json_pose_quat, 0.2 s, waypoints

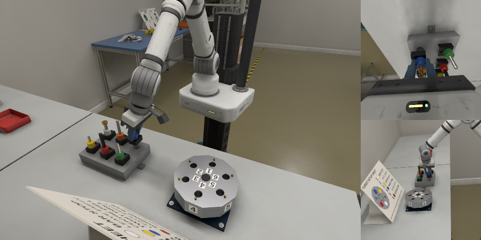R 611 48 102, 7 -33 -94, 98 20 0, 24. Camera 943 513 529, -65 -51 -56, -61 79 -1
{"arm": {"position": [0.611, 0.048, 0.102], "rotation": [0.136, 0.622, 0.764, -0.108], "gripper": 0.024}}

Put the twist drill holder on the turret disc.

{"arm": {"position": [0.610, 0.049, 0.143], "rotation": [0.137, 0.620, 0.765, -0.108], "gripper": 0.000}}
